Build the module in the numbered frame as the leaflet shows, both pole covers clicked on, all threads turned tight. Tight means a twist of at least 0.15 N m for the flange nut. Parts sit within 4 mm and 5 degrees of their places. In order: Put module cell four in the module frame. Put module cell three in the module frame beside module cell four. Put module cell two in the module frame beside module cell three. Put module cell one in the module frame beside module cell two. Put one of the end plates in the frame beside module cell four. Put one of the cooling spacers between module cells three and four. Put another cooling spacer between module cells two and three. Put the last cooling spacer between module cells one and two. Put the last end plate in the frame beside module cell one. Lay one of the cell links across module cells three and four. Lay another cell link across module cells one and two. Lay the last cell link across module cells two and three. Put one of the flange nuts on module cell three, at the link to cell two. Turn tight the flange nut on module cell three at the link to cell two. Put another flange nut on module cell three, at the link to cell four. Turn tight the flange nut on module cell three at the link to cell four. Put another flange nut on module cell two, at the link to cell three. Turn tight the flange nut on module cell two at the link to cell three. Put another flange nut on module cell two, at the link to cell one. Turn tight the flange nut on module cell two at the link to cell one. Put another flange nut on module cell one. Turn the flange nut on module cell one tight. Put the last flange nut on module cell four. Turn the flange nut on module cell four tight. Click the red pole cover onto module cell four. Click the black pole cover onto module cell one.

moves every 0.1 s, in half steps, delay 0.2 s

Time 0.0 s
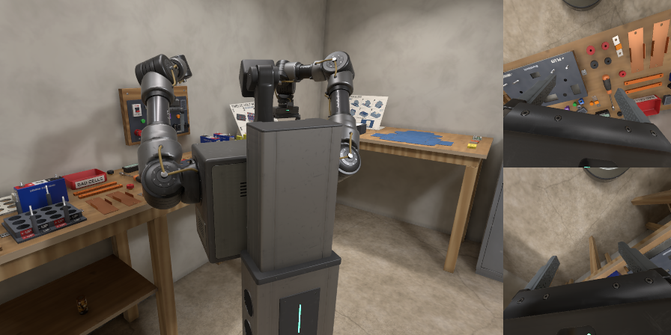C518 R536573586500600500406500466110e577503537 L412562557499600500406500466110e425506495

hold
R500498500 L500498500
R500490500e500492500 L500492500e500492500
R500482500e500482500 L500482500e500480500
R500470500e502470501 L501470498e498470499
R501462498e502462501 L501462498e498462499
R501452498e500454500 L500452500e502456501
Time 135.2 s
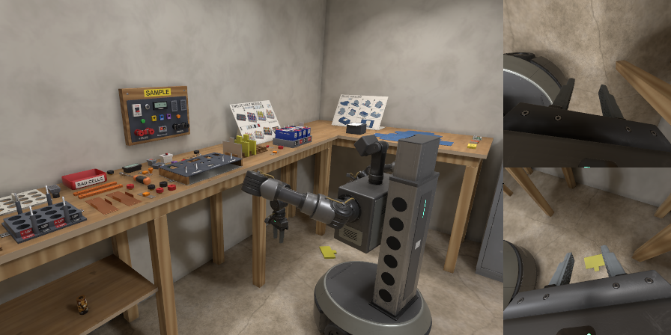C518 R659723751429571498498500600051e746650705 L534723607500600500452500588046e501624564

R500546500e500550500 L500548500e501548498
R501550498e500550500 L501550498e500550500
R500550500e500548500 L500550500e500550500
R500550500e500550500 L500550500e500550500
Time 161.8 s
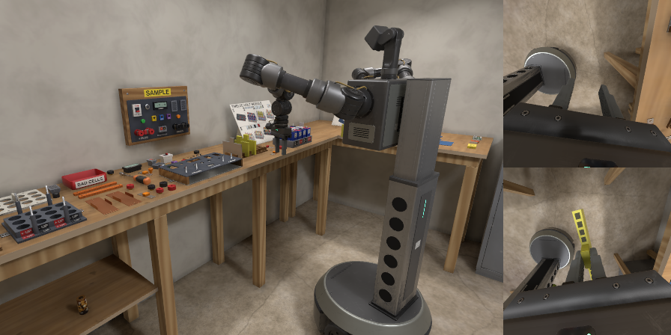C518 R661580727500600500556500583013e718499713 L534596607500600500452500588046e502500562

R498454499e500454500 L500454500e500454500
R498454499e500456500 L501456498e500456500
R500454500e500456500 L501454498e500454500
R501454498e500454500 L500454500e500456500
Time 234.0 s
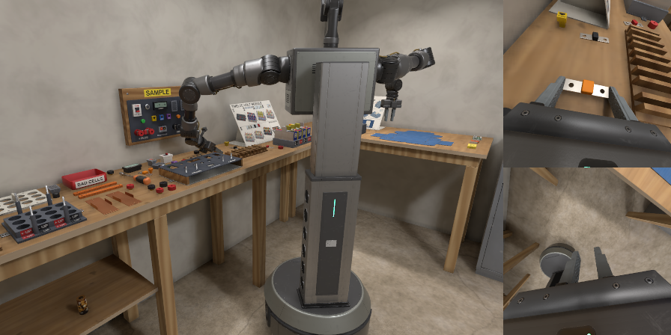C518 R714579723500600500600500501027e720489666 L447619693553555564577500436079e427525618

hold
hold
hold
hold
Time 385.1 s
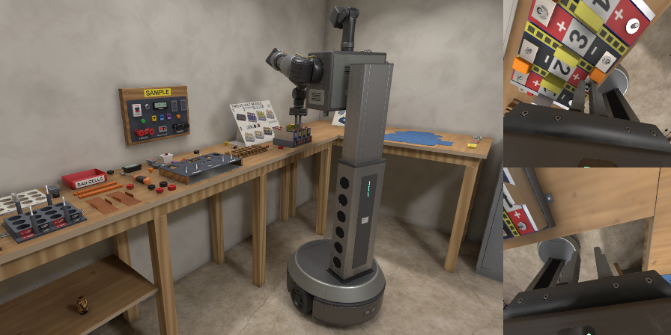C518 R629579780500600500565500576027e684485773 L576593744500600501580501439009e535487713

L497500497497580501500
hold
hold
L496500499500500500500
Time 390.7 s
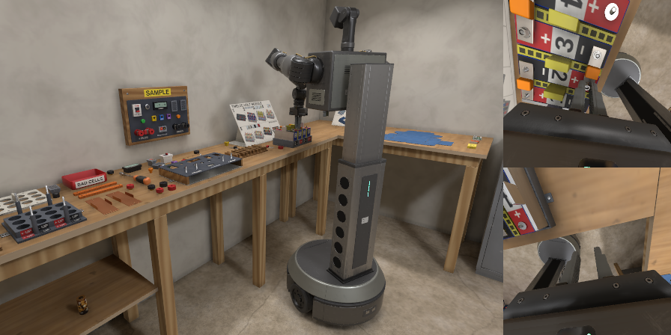C518 R629579780500600500565500576027e684485773 L575593744500600501557501418009e535487713

L497502497499518502500
L497502497500502500500
hold
L497502497498498499510
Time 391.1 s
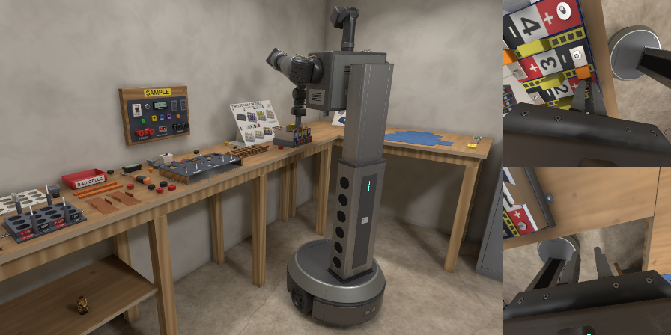C518 R629579780500600500565500576027e684485773 L576593744500600501534501406009e536487713

L497502497499498502505
hold
L500500500500500500500
L500498500500492500500
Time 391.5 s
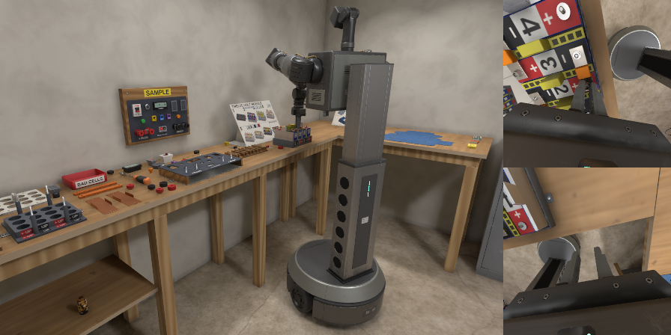C518 R629579780500600500565500576027e684485773 L575593744500600500534500406019e536487713

L500496500500450500500
L500494500500404500500
L500492500500372500500
L500492500500364500500
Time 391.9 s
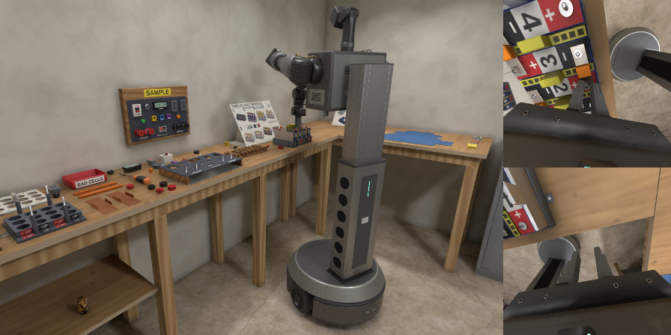C518 R629579780500600500565500576027e684485773 L575592744500600500551500414014e534489713

L500494500500364500500
L500498500500366500500
L500500500500366500500e487526499
L501500498500364500500e498510499
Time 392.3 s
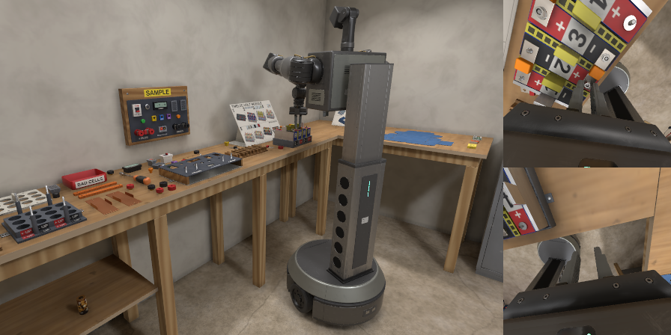C518 R629579780500600500565500576027e684485773 L575591744500600500600500496014e530496712

L500500500501364503500
L500500500499366502500e502500501
L500498500500364500500e500498500
L498498499500364500500e500490500
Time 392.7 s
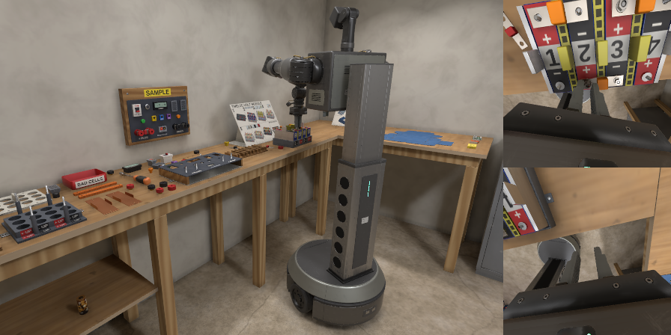C518 R629579780500600500565500576027e684485773 L575591744500600500574500567014e530498712

L499502497500364500500e500500500
L500500500500366500500e500502500
L500508500500364500500e502504501
L500512500500364500500e500514500
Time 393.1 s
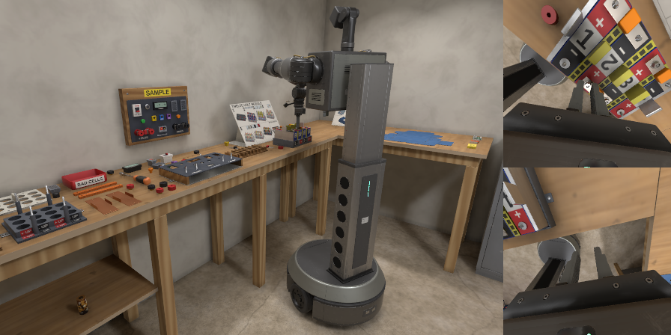C518 R629579780500600500565500576027e684485773 L575591744500600500494500600014e530497712

L500510500500364500500e502504501
L501506498500368500500e500508500
L500498500500394500500
L501500498500428500486
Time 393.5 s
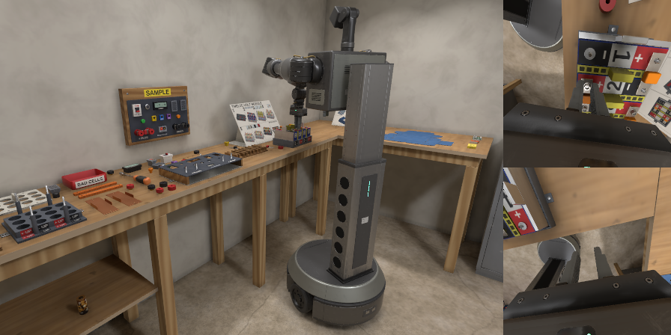C518 R629579780500600500565500576027e684485773 L575593744500600500413500549014e530498712

L500500500500462500500
hold
hold
L498500499500508500500
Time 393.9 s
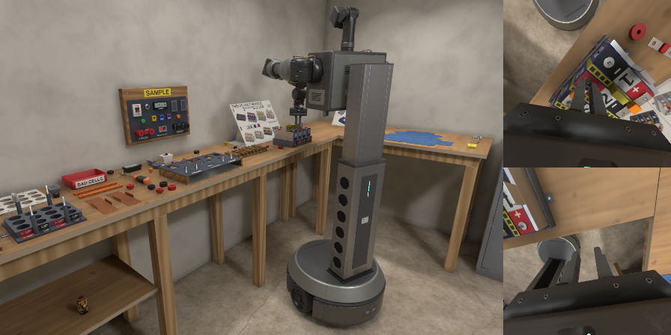C518 R629579780500600500565500576027e684485773 L575593744500600500401500517009e529501712

L498500499500546500500
L498500499500590500500
L500500500500620500500e516466502
L500500500500626500500
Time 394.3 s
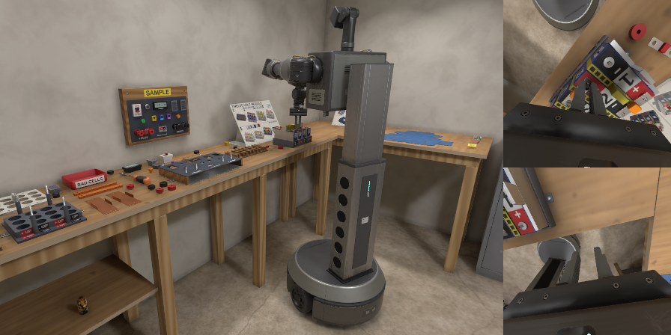C518 R629579780500600500565500576027e684485773 L575593744500600500406500534009e529499712

L500500500500626500500
L501500498500626500500
L501500498500626500500e519466501
L501500498500628500500
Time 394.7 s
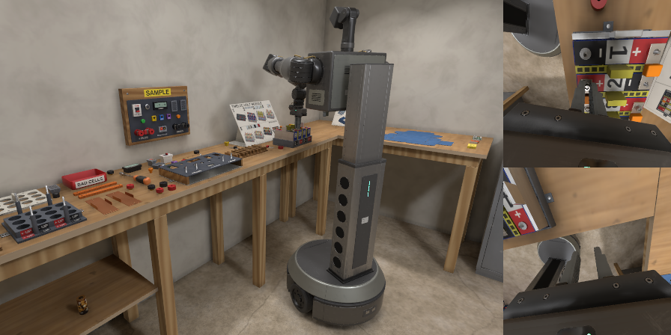C518 R629579780500600500565500576027e684485773 L575593744500600500461500592009e532493713

L501500498500628500500e519474501
L501500498500626500500e513486501
L501500496500626500500e502500501
L500500496500626500500e500502500
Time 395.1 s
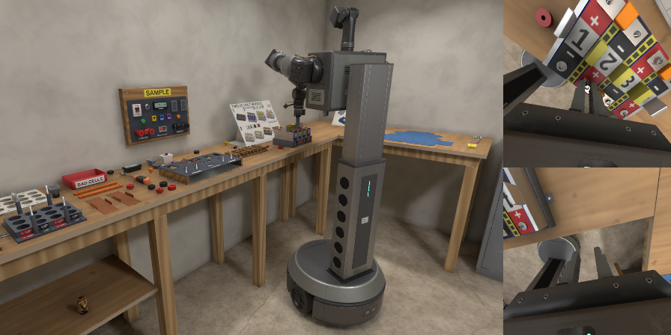C518 R629579780500600500565500576027e684485773 L575593744500600500552500585009e535488713

L500500496500628500500e500502500
L500500496498626499500e502502501
L500500496500626500500e502500501
L500502496500626500500e497508501
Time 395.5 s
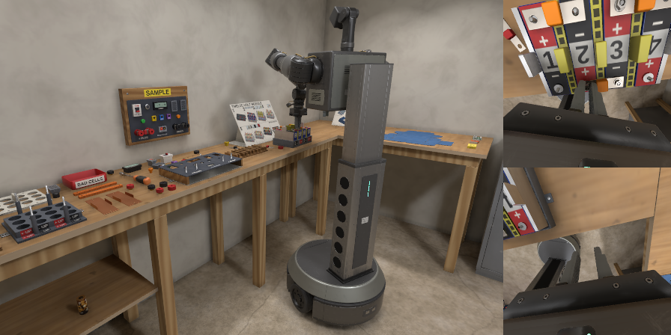C518 R629579780500600500565500576027e684485773 L575593744500600501596500528009e535488713

L500502496499628502500e502502501
L499502497497626501500e502502501
L499502497497626501500e500502500
L497502497498620499500e500502500
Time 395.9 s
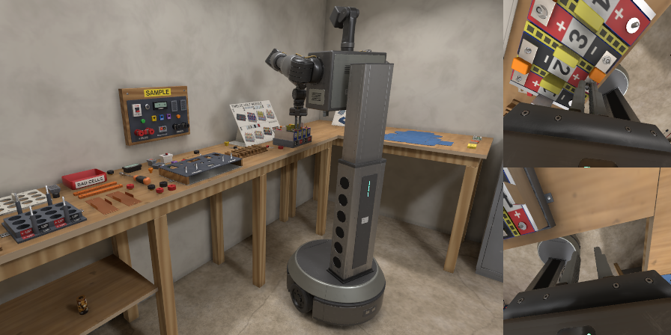C518 R629579780500600500565500576027e684485773 L575593744500600501585501448009e535488713

L497502497500580500500
L497500497500536500500
hold
hold
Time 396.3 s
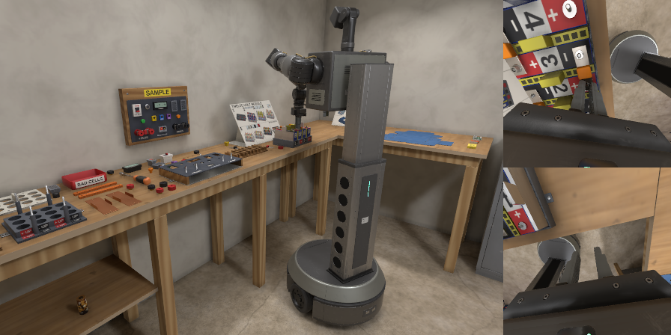C518 R629579780500600500565500576027e684485773 L576593744500600501536501407009e535487713

L497500497497500501510
L497500497499500502505
hold
L498500499500498500500
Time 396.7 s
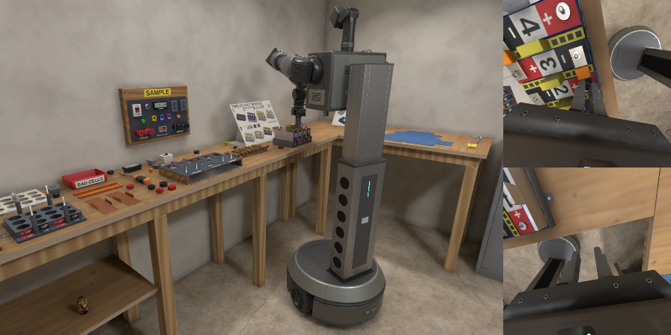C518 R629579780500600500565500576027e684485773 L575593744500600500534500406018e536487713

L500500500500490500500
L500496500500450500500
L502492501500404500500
L500490500500372500500
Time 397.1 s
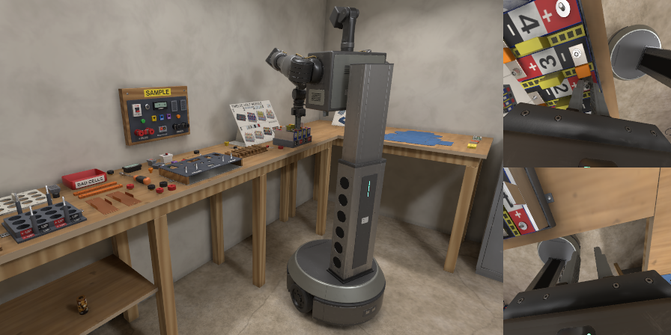C518 R629579780500600500565500576027e684485773 L575593744500600500538500408014e535488713

L500490500500364500500
L498494499500364500500
L500498500500366500500
L500500500500366500500e487528499
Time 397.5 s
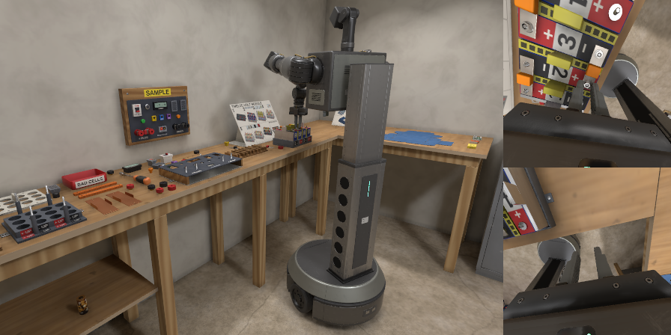C518 R629579780500600500565500576027e684485773 L575591744500600500593500464014e531494712

L501500498500364500500e498510499
L500500500499366502500
L500500500499366502500e502500501
L500498500500364500500e500496500
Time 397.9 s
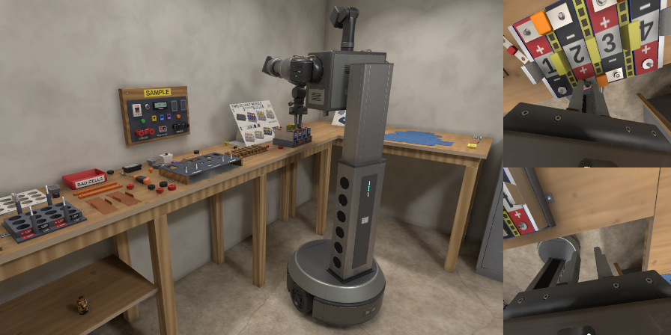C518 R629579780500600500565500576027e684485773 L575591744500600500581500559014e530497712

L500500500502366501500e502494501
L501502498500364500500e500506500
L500500500500364500500e500502500
L498508499500364500500e500508500
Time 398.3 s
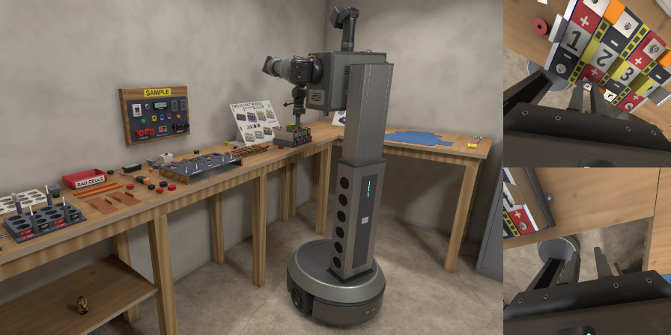C518 R629579780500600500565500576027e684485773 L575591744500600500505500600014e530497712

L498512499500364500500e500510500
L501512498500364500500e502510501
L500504500500370500500e500506500
L500500500500396500500
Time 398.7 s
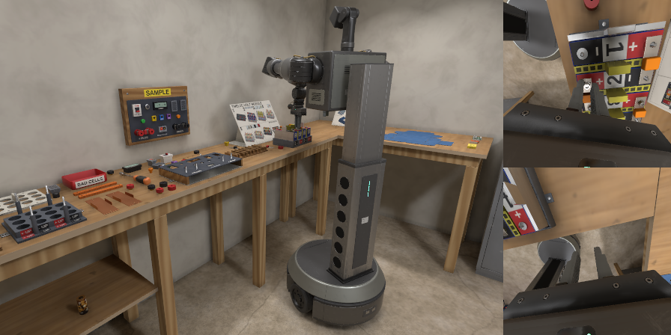C518 R629579780500600500565500576027e684485773 L575593744500600500433500574014e529499712

L500500500500426500486
L501500498500460500500
L500500500
hold
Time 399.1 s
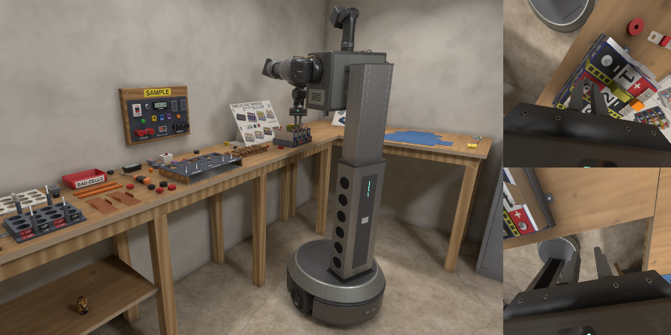C518 R629579780500600500565500576027e684485773 L575593744500600500402500518010e529501712

L500500500500508500500
L500500500500548500500
L500500500500592500500e510472502
L500500500500620500500
